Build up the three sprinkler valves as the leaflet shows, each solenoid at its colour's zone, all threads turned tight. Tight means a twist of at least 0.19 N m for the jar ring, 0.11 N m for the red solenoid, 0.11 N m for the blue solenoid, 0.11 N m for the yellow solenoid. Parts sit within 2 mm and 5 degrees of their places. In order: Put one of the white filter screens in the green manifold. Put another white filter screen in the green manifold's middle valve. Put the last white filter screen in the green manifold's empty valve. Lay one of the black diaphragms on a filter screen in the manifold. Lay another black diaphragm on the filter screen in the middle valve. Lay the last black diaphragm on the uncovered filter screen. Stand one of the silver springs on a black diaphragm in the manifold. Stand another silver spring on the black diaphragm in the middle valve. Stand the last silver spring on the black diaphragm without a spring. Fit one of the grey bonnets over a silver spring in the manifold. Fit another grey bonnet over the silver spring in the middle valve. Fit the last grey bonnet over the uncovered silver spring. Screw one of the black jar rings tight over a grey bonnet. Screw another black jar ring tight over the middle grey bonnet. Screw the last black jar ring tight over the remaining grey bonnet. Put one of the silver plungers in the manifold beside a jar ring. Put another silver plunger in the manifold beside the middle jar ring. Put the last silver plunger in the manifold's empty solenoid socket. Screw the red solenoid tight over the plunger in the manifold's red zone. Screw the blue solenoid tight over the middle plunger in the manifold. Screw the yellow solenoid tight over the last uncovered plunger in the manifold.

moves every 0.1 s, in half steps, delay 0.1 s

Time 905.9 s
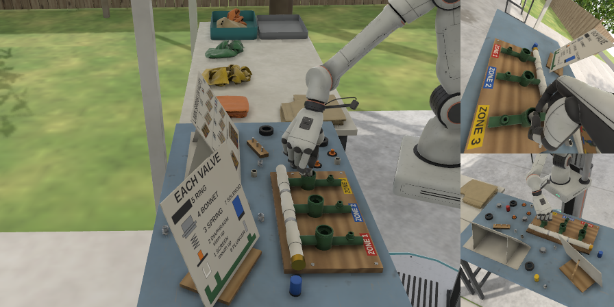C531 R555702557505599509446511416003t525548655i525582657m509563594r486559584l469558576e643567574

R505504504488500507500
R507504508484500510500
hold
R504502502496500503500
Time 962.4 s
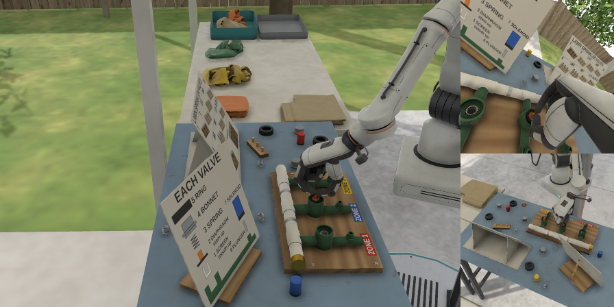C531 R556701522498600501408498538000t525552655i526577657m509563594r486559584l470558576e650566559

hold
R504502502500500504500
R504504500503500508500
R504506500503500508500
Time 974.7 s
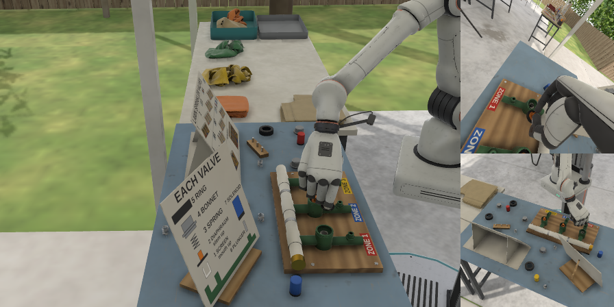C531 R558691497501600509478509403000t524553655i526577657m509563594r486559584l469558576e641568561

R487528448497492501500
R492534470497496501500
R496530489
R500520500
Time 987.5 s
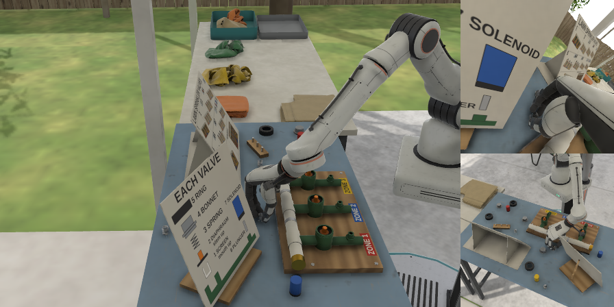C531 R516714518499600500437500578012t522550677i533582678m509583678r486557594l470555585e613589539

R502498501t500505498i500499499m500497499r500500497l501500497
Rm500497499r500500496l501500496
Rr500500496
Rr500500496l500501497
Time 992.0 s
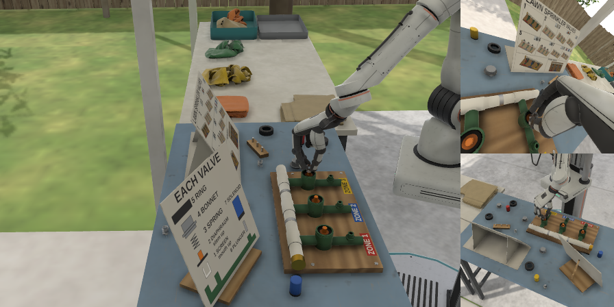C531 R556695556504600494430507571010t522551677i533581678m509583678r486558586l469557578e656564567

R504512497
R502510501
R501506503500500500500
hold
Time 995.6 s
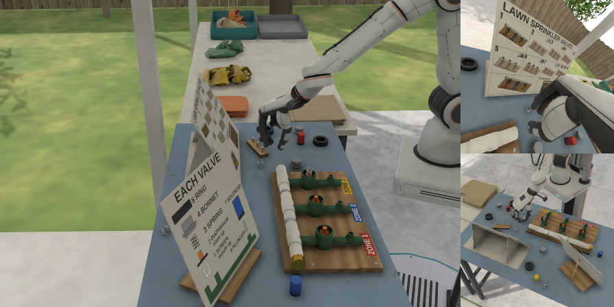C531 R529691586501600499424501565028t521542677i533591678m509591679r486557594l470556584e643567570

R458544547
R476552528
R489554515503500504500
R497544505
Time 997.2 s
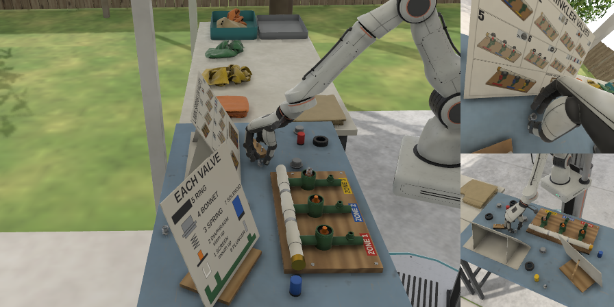C531 R520713595499600500423499564028t521542677i533591678m509591679r486557594l470556584e622575574

hold
hold
hold
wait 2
R504498500
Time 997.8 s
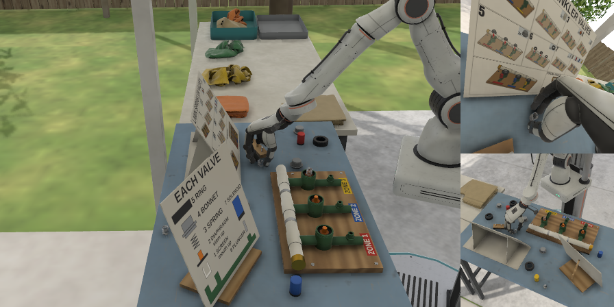C531 R520714595499600500423499564028t521542677i533591678m509591679r486557594l470556584e621576574

hold
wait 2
Rt500506500i500494500m500494500
hold
Rt500506500i500493500m500493500
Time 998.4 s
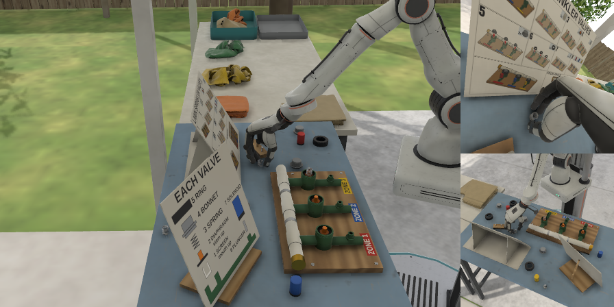C531 R520714595499600500423499564026t521543677i533590678m509590679r486557594l470556584e621576574

Rt500505500i500493499m500493499
Rt500505500i500494500m500493500
Rt500505500i500494500m500494500
Rt500503499i500499500m500499499r500500499
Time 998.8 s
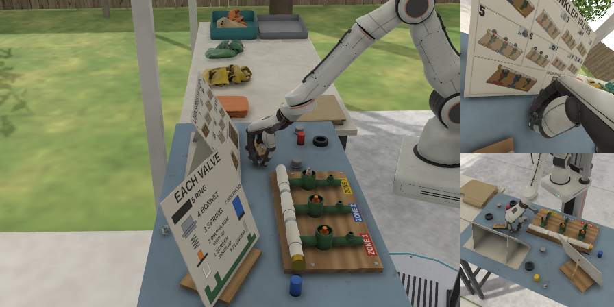C531 R520714595499600500423499564012t521549677i534582678m509581679r486557594l470556584e621576574

Rt500504498i499499499m500499498r500501497l500500497
Rr500500496
Rr500500496l501500496
Rm500498499r500500496l501501497
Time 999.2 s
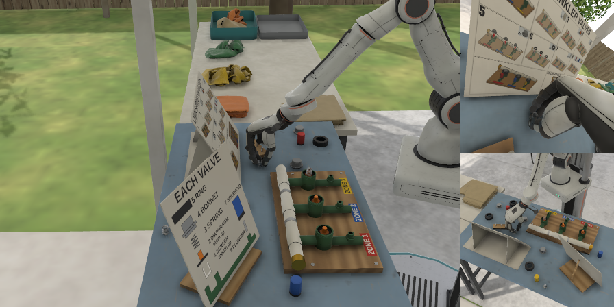C531 R520714595499600500423499564011t521549677i533581678m509581678r486557591l470556582e621576574

hold
Rr500501497l500501498
R502488501
R502474501
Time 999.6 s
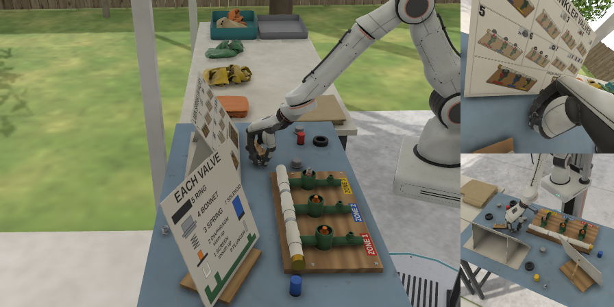C531 R520714595499600500423499564011t521549676i533581678m509581678r486558587l470557579e621576574

R506454496
R510432489500498500500
R515424472499496497500
R525432452497494496500
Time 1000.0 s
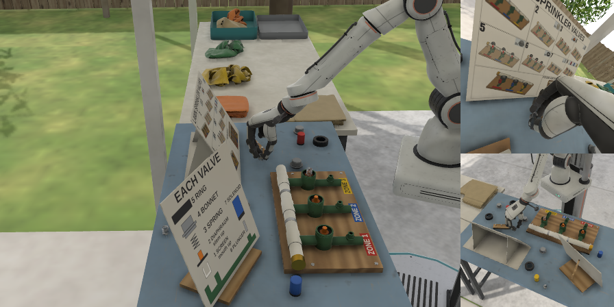C531 R521705594498600500423499564011t521549676i533581678m509581678r486558586l470557578e628572573

R534448432495492496500
R544460412496490494500
R550470400495488491500
R551476396494486493500
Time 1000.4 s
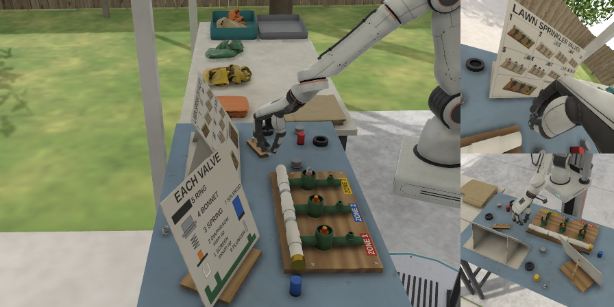C531 R527693580501600499420501559011t521549676i533581678m509581678r486558586l470557578e640567570

R551480396494486493500
R554484395494486490500
R551484396494488490500
R551484396494488490500
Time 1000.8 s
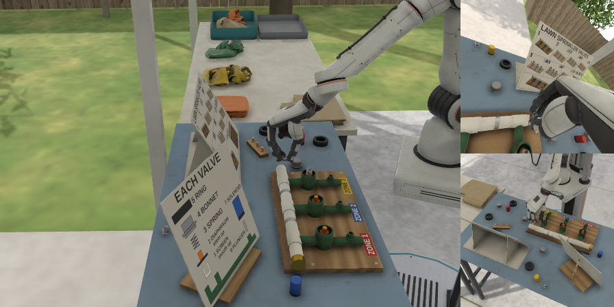C531 R538688557505600497414506551011t521549676i533581678m509581678r486558586l470557578e650565567

R550486400494486490500
R547486405495488491500
R542490416494490493500
R536498428494490493500
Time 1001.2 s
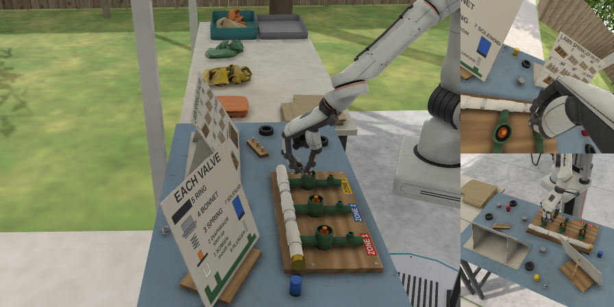C531 R549685535510599495411511544011t521549676i533581678m509581678r486558586l470557578e654564566

R527512447496492494500
R519528465
R511536481497498496500
R505530494
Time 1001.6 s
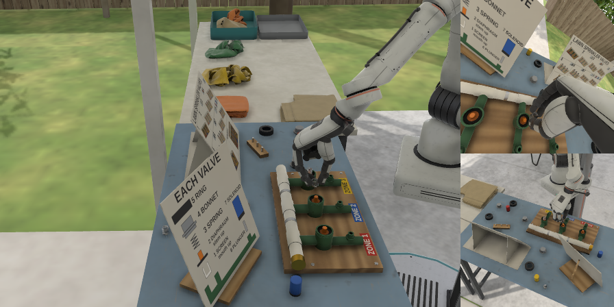C531 R555687522513599495409514539011t521549676i533581678m509581678r486558586l470557578e653565563

R502518501
R501508503
hold
R502498501
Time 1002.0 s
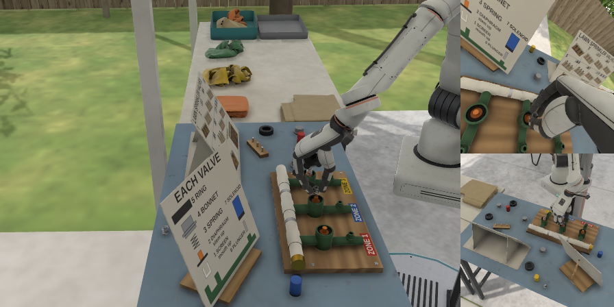C531 R555692521515599494409516538011t521549676i533581678m509581678r486558586l470557578e651565562

hold
R502500501
R500506500
R502508501
R504506502
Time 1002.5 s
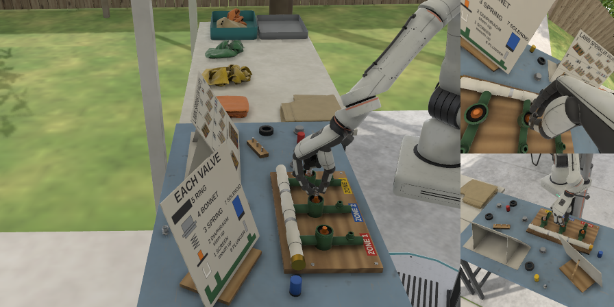C531 R555693521515599494409516538011t521549676i533581678m509581678r486558586l470557578e651565561

R506504501499500502500
R505504498499500506500
R504504500501500507500
R504502502
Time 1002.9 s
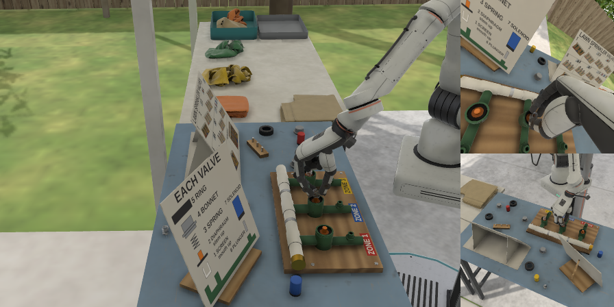C531 R556694521512599493408514538011t521549676i533581678m509581678r486558586l470557578e651565561

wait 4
R501498503
hold
hold
R504502502503500508500
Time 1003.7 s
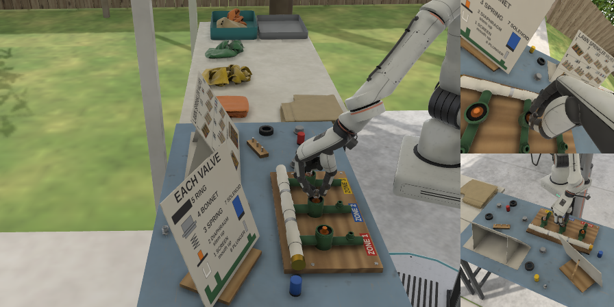C531 R556695521511599494408513538011t521549676i533581678m509581678r486558586l470557578e651565561

R506504501508500515500
R507506499508500517500
R507510499506500516500
R504512500
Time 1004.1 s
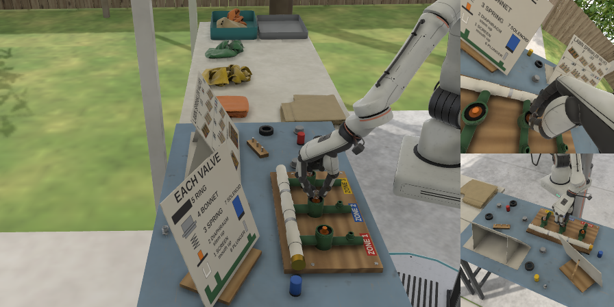C531 R556696521503600498408503539011t521549676i533581678m509581678r486558586l470557578e652565561

R504510502
R502506501
hold
hold
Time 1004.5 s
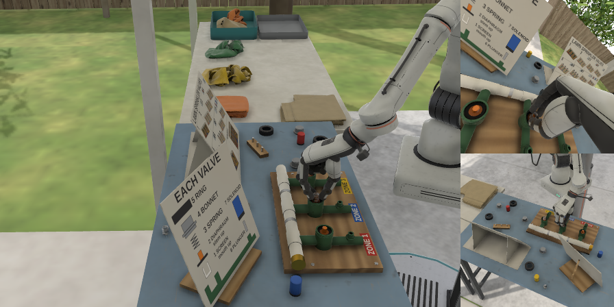C531 R556698521499600499408500538011t521549676i533581678m509581678r486558586l470557578e651565560

hold
Rt500502500m500499500
Rt499500500i500499500m500499500
Rt500499500i500501500m500501500
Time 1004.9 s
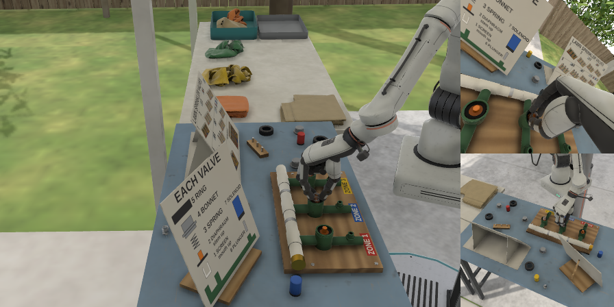C531 R556698521499600499408500538011t521549677i533581678m509581678r486558586l470557578e651565560

Rt500498500i500502500m500502500
Rt500498500i500503500m500503500
Rt500497500i500504500m500503500
Rt500496500i500507500m500507500r500500503l500500502
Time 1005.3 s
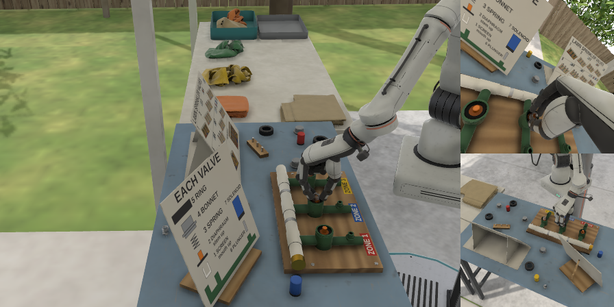C531 R556698521499600499408500538015t521547677i533583678m509583678r486558586l470557578e651565560

Rm500505500
Ri500503500r500498504l500500502
Rr500500503l500500502
Rr500500503l500500502
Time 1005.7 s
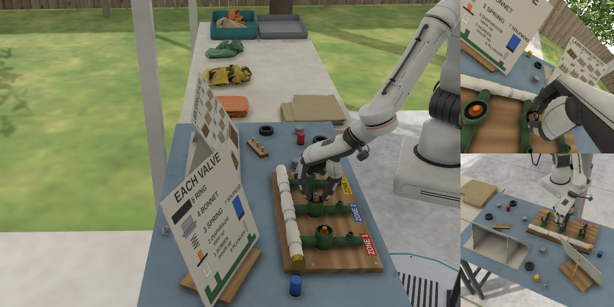C531 R556698521499600499408500538025t521543677i533590678m509589678r486557589l469557580e651565560

Rr500500503l500500502
Rl501500502
hold
Rl501499501
R501490503t501499500i500502500m500502500l500499501
R501474503l500499501
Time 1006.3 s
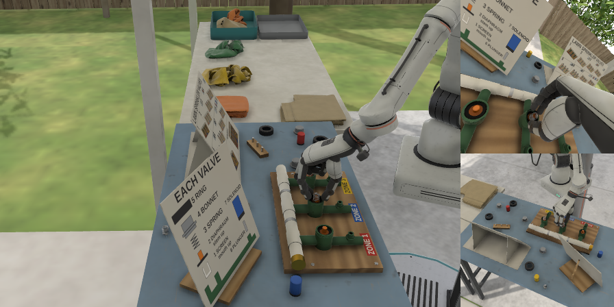C531 R556698521499600499408500538025t521543677i533589678m509589678r486557594l470557583e651565560

R499454502
R498436504t500499500
R493416510500496500500
R483398521500494500500
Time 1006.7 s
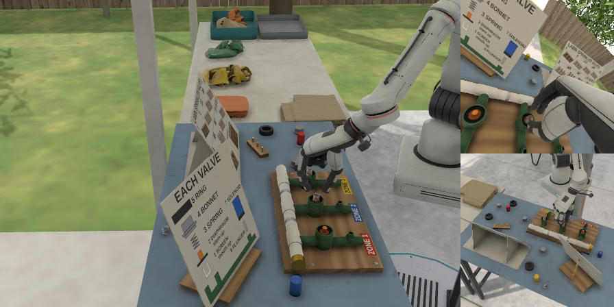C531 R556689521499600499408499539028t522542677i533591678m509591678r486557594l470556584e656564564

R470396537500490500500
R453404553500484500500
R439422569500480500500
R432440579500478500500
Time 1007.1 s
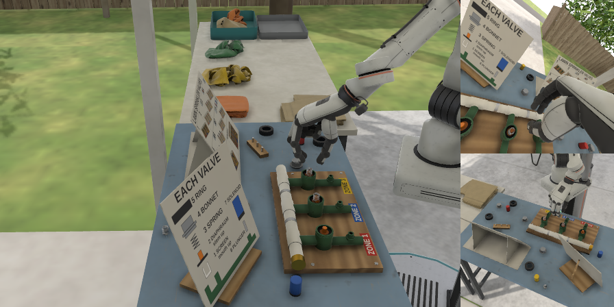C531 R550668529498600499405499531029t521542677i533591678m509591678r486557594l470556584e666563571

R428454583502478501500
R431464580502478501500
R435470578501478503500
R436474576501480503500
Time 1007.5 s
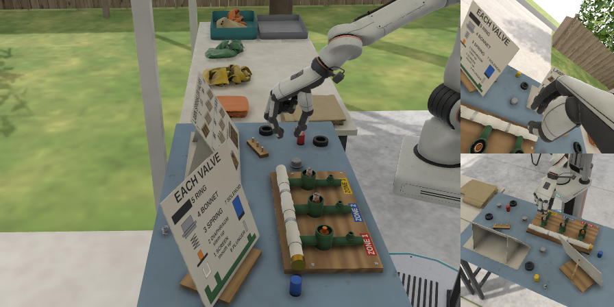C531 R535657545500600499401500515029t521542677i533591678m509591678r486557594l470556584e664563570

R436478576501480503500
R438480575501480503500
R435478578501478503500
R431478580501478503500
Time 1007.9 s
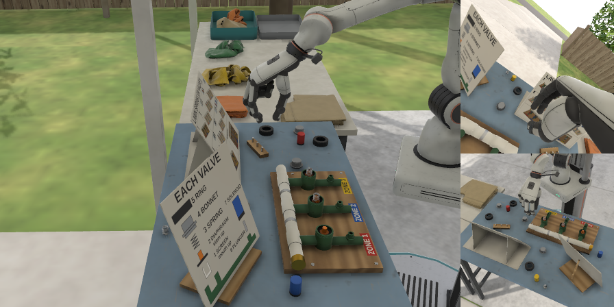C531 R520652562500600500400500499029t521542677i533591678m509591678r486557594l470556584e654564571

R428478583501478503500
R427476585499476502500
R426474587499476502500
R425472589499476502500
